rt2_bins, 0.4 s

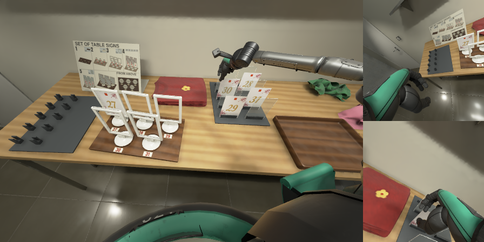R 615 -398 196, 23 5 -97, 89 -41 19, 22, tips 15 28 124, 23 66 126, 6 65 125, -10 40 66, -21 39 60. L 243 472 452, -2 0 -100, -98 -21 2, 22, tips 15 -28 124, 24 -65 125, 6 -65 125, -10 -40 66, -21 -39 60. Base. Head -17 48. Camera 89 -23 559, 62 -19 -76, -29 -96 1

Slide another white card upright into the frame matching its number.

0 136 77 127 134 124 136 196 128 128 128 128 128 128 128 128 128 128 128 128 128 128 128 128 128 128 128 128 128 196 128 128 128 128 128 128 128 128 128 128 128 128 128 128 128 128 128 128 128 128
